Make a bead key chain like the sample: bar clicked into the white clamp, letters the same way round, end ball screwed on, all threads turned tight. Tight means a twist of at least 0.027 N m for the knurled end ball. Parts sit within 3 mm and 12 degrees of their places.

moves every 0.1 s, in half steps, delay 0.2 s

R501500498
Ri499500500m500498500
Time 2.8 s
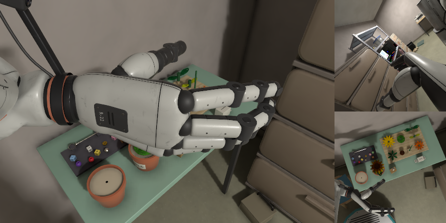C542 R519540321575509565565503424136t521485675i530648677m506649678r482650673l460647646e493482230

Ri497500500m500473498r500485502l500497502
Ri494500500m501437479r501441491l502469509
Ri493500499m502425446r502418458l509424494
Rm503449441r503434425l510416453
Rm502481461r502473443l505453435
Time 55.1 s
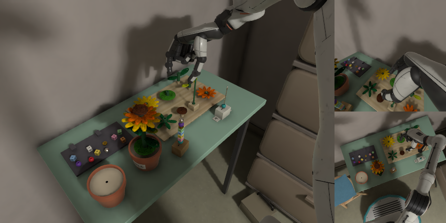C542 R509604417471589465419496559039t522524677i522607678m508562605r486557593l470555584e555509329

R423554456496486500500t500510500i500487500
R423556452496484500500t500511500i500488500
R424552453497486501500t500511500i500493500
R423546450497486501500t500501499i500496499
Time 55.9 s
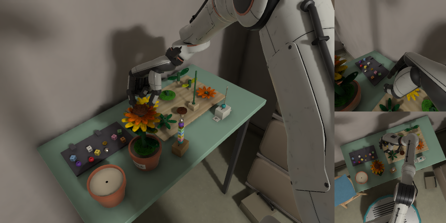C542 R475625398480587455408499539007t522543676i523583677m509562604r486557593l470556584e538516333

R458518467500492500500t500501500i500501500
R469516472499494502500t500502500
R474512478
R487506490500500500500
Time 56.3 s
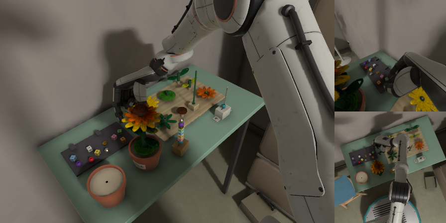C542 R465631390484587453406500533007t521546677i522585678m509562606r486557594l470555585e532517332

hold
hold
hold
hold
hold
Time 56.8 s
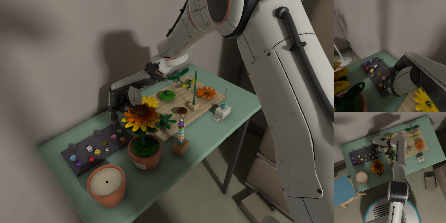C542 R462632388484587453405500532005t521547677i522586678m509562606r486557594l470555585e530518332

R503498499
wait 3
R489500491
R476504485
R467510482
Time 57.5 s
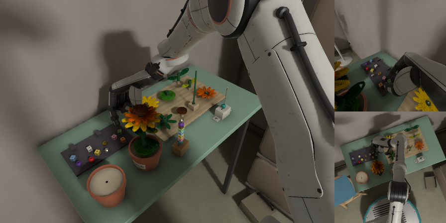C542 R462632388484587453405500533005t521547677i522586678m509562606r486557594l470555585e530518332

R466512483
R473518486
R484522491
R495524496
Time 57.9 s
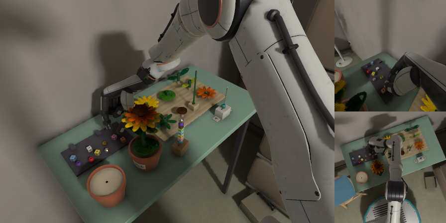C542 R455635384484587452405501532005t521547677i522586678m509562606r486557594l470555585e526518331

R499522497
R501514498
R501508498
hold
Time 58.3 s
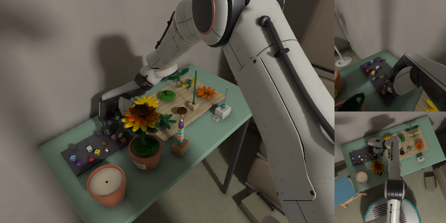C542 R454640384484587452405501532005t521547677i522586678m509562606r486557594l470555585e525521333

hold
R501500498t500503500i500497500
Rt499505500i500495500
Rt500506500i501495500
R501500498t499503500i500497500
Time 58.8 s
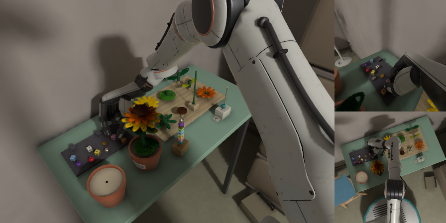C542 R454641384484587453405500533005t522547677i522585678m509562606r486557594l470555585e525522333

Rt500504498i501496498m500500499l501500499
Rt500508497i501492497m500500496r500501497l501501497
Rt500511496i501490496m500499495r500500496l501501496
Ri501491497m500500495r500500496l501500496
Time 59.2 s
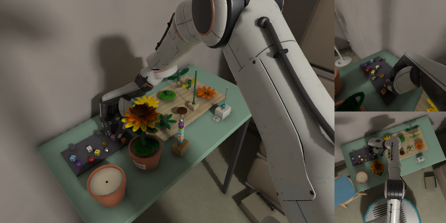C542 R454641384484587453405501533001t522550677i523582678m509562606r486557594l470555585e525522333

Rm500500495r500500496l501501496
Rm500500496r500500496
Rm500500496r500501496l500501497
Rt500507498i501494498
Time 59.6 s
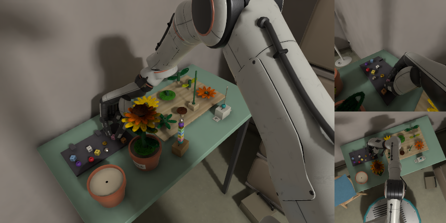C542 R454641384484587453405501533000t522551676i523581678m509562599r486557588l470556579e525522333

Rt500502499i500498499m500500501r500500501l500500501
Rt500499500i500501500
Rt500499500i500501500m500500502r500500502
Rt500498500i500501500r500500501
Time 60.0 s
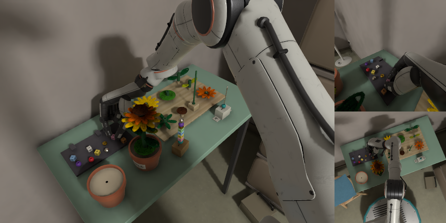C542 R454641384484587453405501533001t522550676i523582678m509563596r486557585l470557577e525522333

Rt500498500i500501500
hold
R501500498
R501502498t499501500i500498500m500499507r499500507l500498506
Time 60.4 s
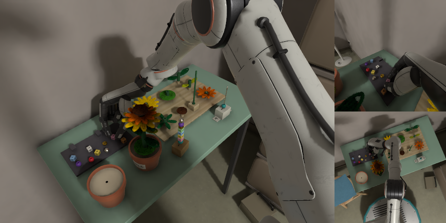C542 R454641384484587453405500533003t522549676i523583678m509563598r487557587l470557578e525522333

Rt499503500i500496500
hold
Rt499501500i500499500r500500501
Rt499504498i500496498m500500498r500500498l501500499
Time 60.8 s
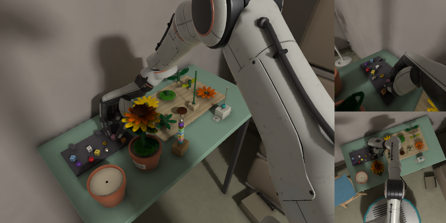C542 R454641384484587453405500533002t522549676i523582678m509562604r486557593l469555584e525522333

Rt499508497i501492497m500499495r500500496l501501496
Rt500509497r500500496
R501502498m500500495r500500496l501501496
Rm500500495r500500496l501501497
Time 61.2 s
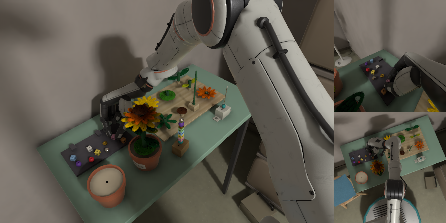C542 R454641384484587453405501533001t522549676i523580678m509562603r486557592l470556583e525522333

Rm500500496r500501496l501501497
Rt499508498m500500496r500501496l500501497
R501498498m500500496r500501496l500501497
R501488498m500500496r500501496l500501497
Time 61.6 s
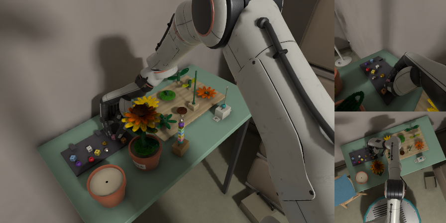C542 R454641384484587453405501533000t523550676i523580678m509562597r486557587l470557578e525522333

R504474500m500500496r500501496l500501497
R524460510500502504500t501505499i501496499m500501497r499501497
R549452523499504508500t501502500i501498500m500502499r499502499
R572454535496506509500t501503499m500501501r499501501l501499501
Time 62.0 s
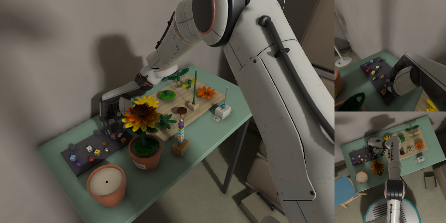C542 R454639384484587453405501533000t521550676i523581678m509562592r486558582l469559574e525520332

R586456543496508509500t500504499i500496498m500500502r500501502l501499502
R591454543499510508500t500505499i500494498m500500501r500501501l501500501
R589450540499510508500t501506499i501493498m500500499r500501499l500501499
R586446538498508506500t501507498i501493498m500501498r500501498
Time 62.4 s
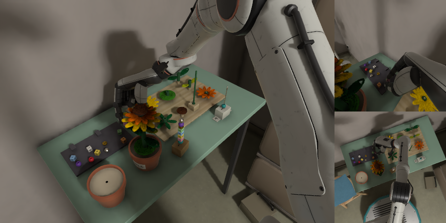C542 R468629391476585453407495537001t522550676i523581678m509563592r486560582l469558574e534517333

R580444536497508503500t501508497i501492497m500501498r500501498
R581436534497508501500l500500499
R581434530498508499500t501509498i501491498m500500499
R580434527497508497500i501492498
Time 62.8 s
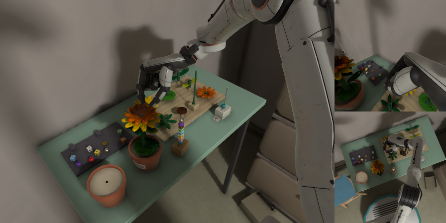C542 R486618400469583454411491544001t522550676i523581678m509564590r486561581l469559573e545514332

R581434524497508497500
R585436521498508495500
R588442518498510495500
R591454517498510495500
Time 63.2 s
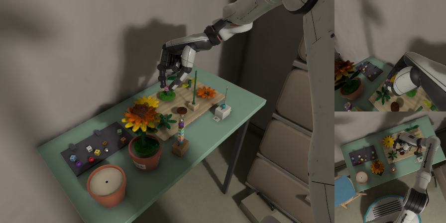C542 R503604406466583456414492550001t522550676i523581678m510564589r486561580l468559573e553510329

R598466515497510492500
R603482513499512493500
R601498512500514494500
R595514512500512494500
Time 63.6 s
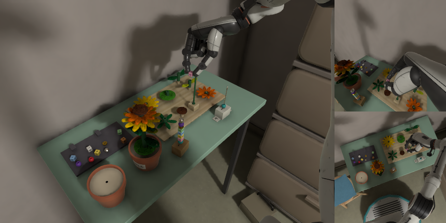C542 R524594411466584457418496557001t522550676i523581678m510564589r486561580l468559572e561507327

R583524509500512494500
R565532506502510494500
R553534503502508494500
R539534501
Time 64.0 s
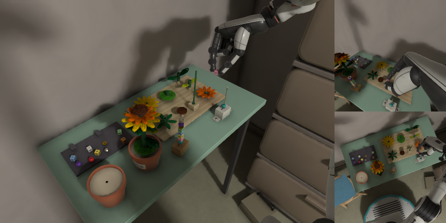C542 R544596414465585461424499565001t522550676i523581678m510564589r486561580l468559572e569509327

R523534501502502496500
R509528499
R503518497t502508498r500500499
R501508498t502507498i501493498
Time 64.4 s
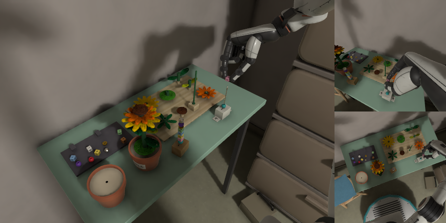C542 R553604415465586463427500568001t522550676i523581678m510564589r486561580l468559572e573512328

Rt501504499i500496499m500500501r499500500
Ri501497499m500499503r500499502l501499502
Rm500499504r500499503l501499503
Rt501503499r500499503
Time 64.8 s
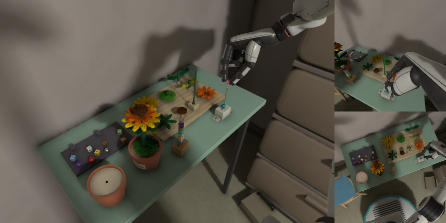C542 R554607415466586463427500568001t522550676i523581678m510564589r486561580l468559572e573513329

hold
R499498497m499500502r500500501l501499501
hold
hold
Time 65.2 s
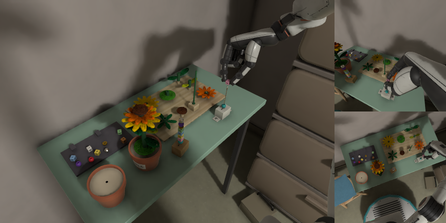C542 R554607415466587463427500568001t523550676i523581678m510563593r486559583l469558575e573513328

R498500495
R498502495
R500504496
R500506496
hold
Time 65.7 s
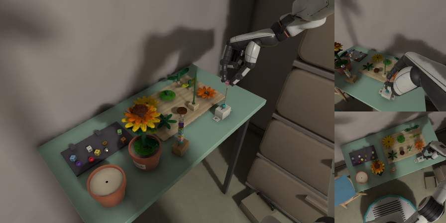C542 R554607414466587463427500568001t523550676i523581678m509563595r486560584l469557576e573512328

R499502497
hold
R501502498
R501502498
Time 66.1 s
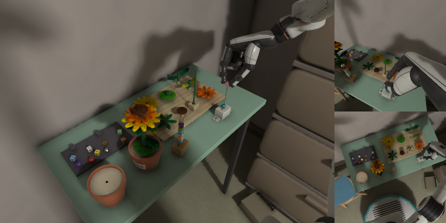C542 R554608414466587463427500568001t523550676i523581678m509563595r486560584l469557576e573513328

R499502497
R499502497
R499506497
R499508497
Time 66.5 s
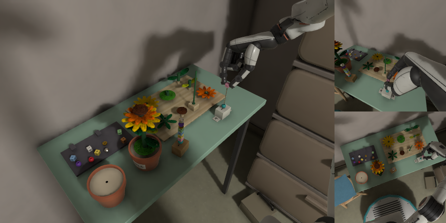C542 R554609414466587463427500568001t523550676i523581678m509563595r486560584l469557576e573513329

R499508497
R499504497
hold
hold
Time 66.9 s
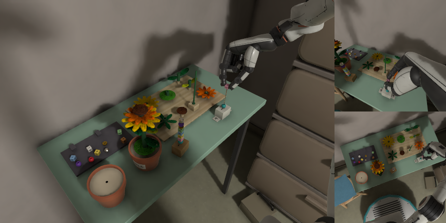C542 R554611414466587463427500569001t523550676i523581678m509563595r486560584l469557576e574514329

R499508497
R499520497
R499532497
R499540497t501506499i500495499m500500499
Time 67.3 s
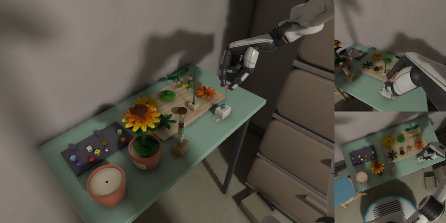C542 R554612414466587463427500568001t523550676i523581678m509563595r486560584l469557576e574514329

R499542497t501505499i500496499
R499540497i500495498r500500499l500501500
R499536497t501506498i501494498m500500498r500500498l500501499
R501530498t501508498i501493498m500500497r500501497l500501498
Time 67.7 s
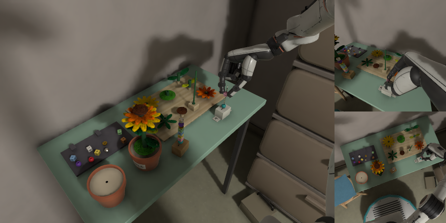C542 R554620414466586463427500568001t523550676i523581678m509563594r486560584l469557576e574518332

R501526498t501507498i501494498m500501497l500501498
R499520497t500504499i500497499m500500499l501500499
R499512497m500499501r500500501l501500501
R499508497m500499502r500499502l501499502
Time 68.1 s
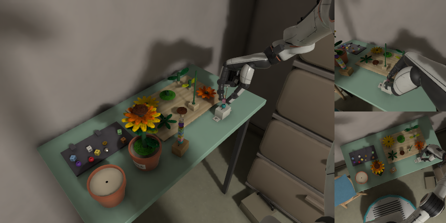C542 R554628414466586463427500568001t523550676i523581678m509564591r486560581l469559574e575521334

Rm500499502r500499502
hold
Rt501505499i501495499m500500501
Rt501504499i501496499l501500501
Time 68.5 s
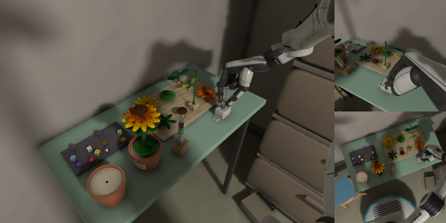C542 R554630414466587463427500568001t523550676i523581678m509563593r486559583l469558575e575522335

Rr499500501
R501500498t500505499
Rt500503499i500497499
Rt500501500i500499500r500500499
Rt500499500i500501500r501500499
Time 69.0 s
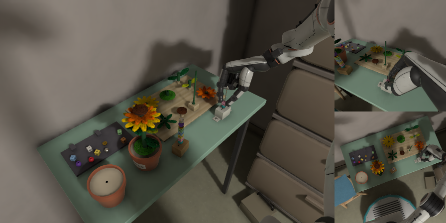C542 R554630414466587463427500568001t523550676i523581678m509563594r485559584l470558576e575522335

Rt500499500i500501500
Rt500498500i500502500
Rt500498500
hold
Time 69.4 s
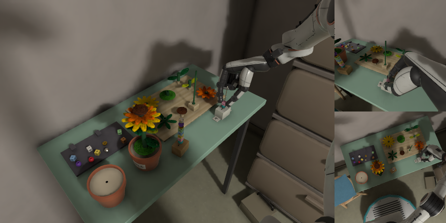C542 R554630414466587463427500568003t523548677i523582678m509563594r486559584l470558576e575522335

Rt499500500i499503500m500500503r499499503l500499502
Rr500497505l501497504
Rm500500503r500497505l501497504
Rm500500503r500498504l501499503
Rm500500503r500500503l500500502
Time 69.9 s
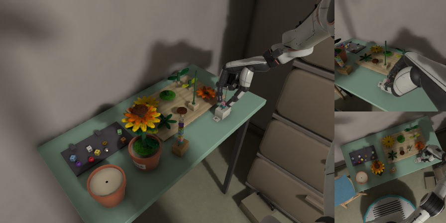C542 R554630414466587463427500568006t522547677i522586678m509563597r486557588l470555580e575522335

Rm500500503r500500503l500500502
Rm500500503l500500502
Rm500500503r499501502l500501502
Rm499500503
Rr500501501
Rt500503500i500496500m500499502
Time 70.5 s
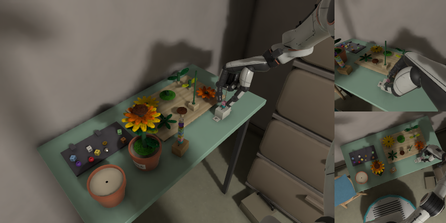C542 R554630414466587463427500568006t522547677i522586678m509562603r486557593l469555584e575522335

Rt500505500i501494500
Rt500505500i501494500m500500501
Rt499500500i500496500
Rt500504498i500495498m500500499r500500499l501500499
Rt500506498i500494498m500500495r500500496l501501496
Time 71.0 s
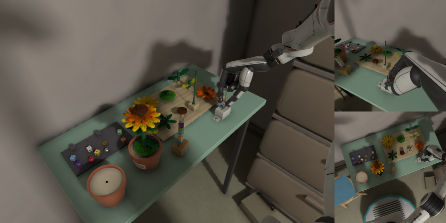C542 R554630414466587463427500568001t522550677i523582679m509562605r486557594l470555584e575522335

Rt501508498i501494498r500500496
Rm500500495r500500496l500500496
Rt501506499m500500496r500500496l500501497
Rm500500496r500501496l500501497
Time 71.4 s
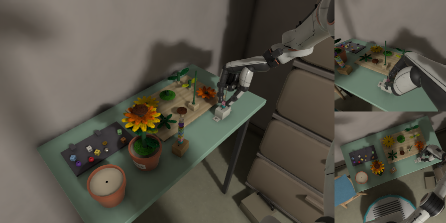C542 R554630414466587463427500568000t521550677i523581679m509562601r486557590l470556581e575522335

Rm500500496l500501497
R499498497500502500500r499502498
R501498498500508500500
R502498496502516501500
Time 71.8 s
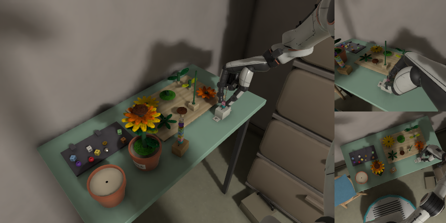C542 R554630414466587463427500568000t522550677i523581679m509562596r486558585l470557577e575522335

R502498494502518501500
R502496496500516500500t500505499i500496499m500500499r500500499
R499498497500510500500t500502500i500498500r500500499
R499498497t500499500i500501500m500500501r500500501
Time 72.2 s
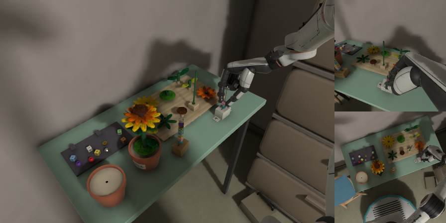C542 R554630414462587467434500575000t522550677i523581679m509562595r486559584l469557576e576519332

Rt500499500m500500501r500500501
Rt500498500i500502500
Rt500498500i499503500
Rt500496500i499504500
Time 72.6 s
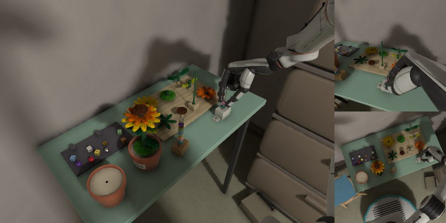C542 R554630414461587469437500578002t521548677i523582679m509563596r486559585l469557576e576517331

Rt500499499m500499502r500499502l500499502
Rm500498505r500500503l501499505
Rm500499507r500501505l501499506
Rt500501500i500500499m500499504r500501504l501499505
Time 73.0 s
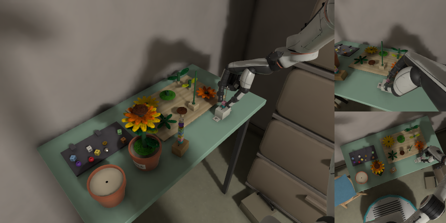C542 R554630414461587469437500578007t521545677i522585679m509562597r486558585l469557577e576517331

Rm500500503r500500503
Rm500501503r500499502l500500502
Rr500499502
hold
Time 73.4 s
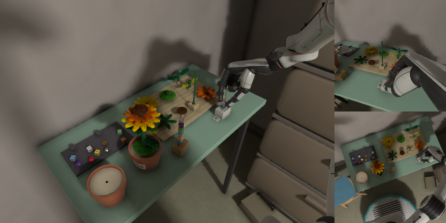C542 R554630414461587469437500578005t521547677i522585678m509561603r486559591l470555583e576517331

Rr500499502
R499496497r500499501
hold
hold
R501480498t500502500i500499500
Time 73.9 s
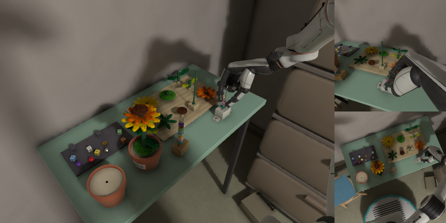C542 R554630414461587469437500578005t521547677i522586678m509562605r486557594l470556584e575517331

R498460495t500503499i500498499m499500499r500500499
R487440484501498498500t500501500i500499500m499500500r500500501
R470432468501492498500t500502500i500499500r500500499
R453434452503488497500t500504499i500497499m500500496r500501496l501500497
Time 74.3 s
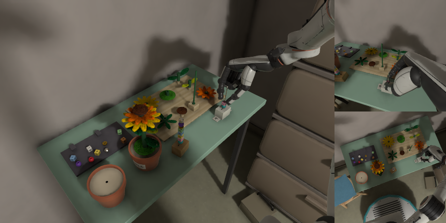C542 R554626414461587469437500578003t521549676i522585678m509562605r486557593l470556584e575515330

R441444438503484497500t500499500i500500501m500500501r500500501l501500500
R434456431503484497500i500501501m500500501r500500502
R427468430503482499500m500500502
R420478432502482501500l500500501
